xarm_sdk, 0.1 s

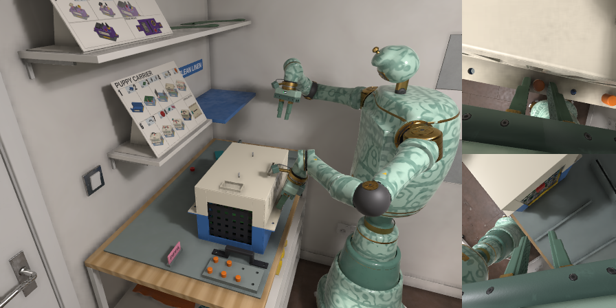R 444 -182 1242, 16 19 -97, 77 -64 0, 31. L 465 188 1028, 37 -9 -92, -27 -96 -1, 28. Base. Camera 564 1175 1728, 8 -89 -45, -100 -8 -1
right.set_servo_cartesian([443.9, -181.5, 1241.7, 179.9, -14.4, 50.2])
right.set_gripper_position(236)
left.set_servo_cartesian([465.1, 188.1, 1027.5, -179.3, -22.3, -15.8])
left.set_gripper_position(214)
base.move(0.0, 0.0, 0.0)

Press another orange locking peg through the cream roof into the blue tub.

right.set_servo_cartesian([443.7, -181.9, 1241.6, 179.9, -14.5, 50.2])
left.set_servo_cartesian([464.7, 187.7, 1028.1, -179.4, -22.1, -15.8])
left.set_gripper_position(236)
base.move(0.1, 0.1, 0.0)
